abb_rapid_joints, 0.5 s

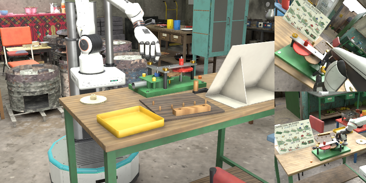R joints -38 -16 134 -44 39 44, 445 236 102, 0 -1 -100, 99 14 0, 24, tips 24 37 154, 23 102 158, 9 62 105, -14 57 94, -30 55 85. Torso joints 405. Base. Camera 1936 -417 440, -89 34 -29, 36 93 -1
MoveAbsJ [-37.8,-15.6,133.9,-43.8,38.7,43.8], vmax, fine, tool0;
g_MoveTo 24.1;
Set_thumb [23.6,36.5,154.4];
Set_index [23.3,102.1,157.6];
Set_middle [8.5,61.7,105.3];
Set_ring [-14.1,57.4,93.9];
Set_little [-30.3,55.0,84.9];
Set_torso [405.2];
Set_base [0.0,0.0,0.0];

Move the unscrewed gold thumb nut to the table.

MoveAbsJ [-33.7,-12.8,132.3,-40.3,35.3,39.6], vmax, fine, tool0;
g_MoveTo 16.1;
Set_thumb [23.6,40.3,154.4];
Set_index [24.2,91.4,155.9];
Set_middle [9.2,61.8,105.2];
Set_ring [-14.2,57.4,93.1];
Set_little [-30.0,55.0,85.0];
Set_base [-0.1,-0.1,0.0];
